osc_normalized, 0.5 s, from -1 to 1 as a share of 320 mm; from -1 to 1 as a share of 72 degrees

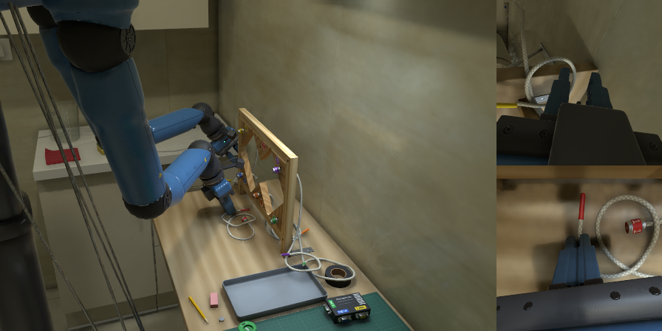R 473 94 17, 41 1 -91, 3 -100 0, 5. L 620 287 64, 56 -22 -80, 82 5 57, 25. Base. Camera -73 -957 731, 45 78 -43, 87 -49 2

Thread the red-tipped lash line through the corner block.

[0.000, 0.000, 0.000, 0.000, 0.000, 0.000, 1.00, -0.001, -0.001, 0.001, 0.000, 0.000, 0.000, 0.47, 0.000, 0.000, 0.000]
